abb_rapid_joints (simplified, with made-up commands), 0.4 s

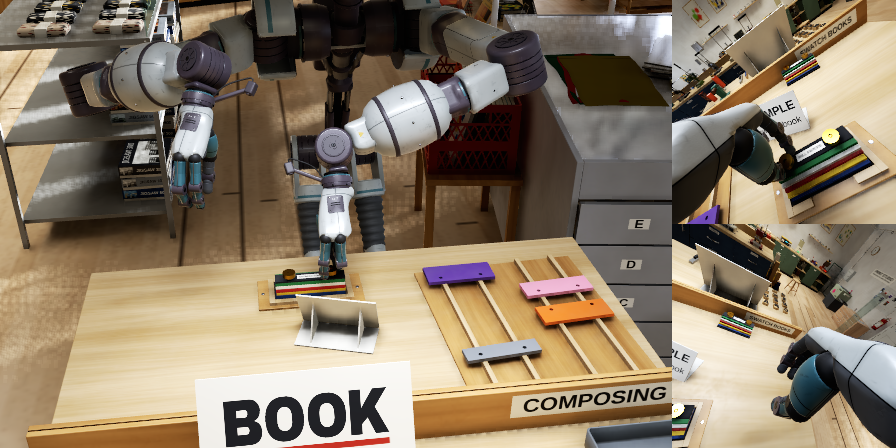R joints 95 68 -56 116 -123 94 -116, 691 -403 275, 1 0 -100, 90 -44 1, 42, tips 21 27 154, 34 89 155, 9 89 155. L joints 119 15 -109 103 54 -71 97, 703 -144 76, 0 0 -100, -100 5 0, 0, tips 6 -44 153, 39 -73 155, 9 -55 87. Torso joints 486. Base. Camera 2136 -360 1022, -85 14 -50, 17 99 -2
T_ROB_R: MoveAbsJ [95.2,68.4,-56.1,115.6,-123.1,94.2,-115.7], v10, fine, tool0;
T_ROB_R: g_MoveTo 42.1;
T_ROB_R: Set_thumb [21.2,26.8,153.5];
T_ROB_R: Set_index [34.1,89.2,155.0];
T_ROB_R: Set_middle [9.3,89.5,154.5];
T_ROB_L: MoveAbsJ [119.1,14.5,-109.4,102.6,53.8,-71.3,96.7], v10, fine, tool0;
T_ROB_L: g_MoveTo 0.0;
T_ROB_L: Set_thumb [6.2,-44.2,153.1];
T_ROB_L: Set_index [38.7,-73.1,155.0];
T_ROB_L: Set_middle [8.8,-55.3,87.1];
Set_torso [485.9];
Set_base [0.0,0.0,0.0];

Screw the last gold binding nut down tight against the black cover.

T_ROB_R: g_MoveTo 42.2;
T_ROB_R: Set_thumb [21.4,26.7,153.5];
T_ROB_R: Set_middle [9.2,89.5,154.5];
T_ROB_L: MoveAbsJ [119.1,14.5,-109.4,102.6,53.9,-71.2,96.5], v10, fine, tool0;
T_ROB_L: g_MoveTo 11.9;
T_ROB_L: Set_thumb [14.6,-34.6,153.1];
T_ROB_L: Set_index [31.4,-81.8,154.8];
T_ROB_L: Set_middle [8.7,-55.3,86.8];
Set_base [0.0,0.1,0.0];
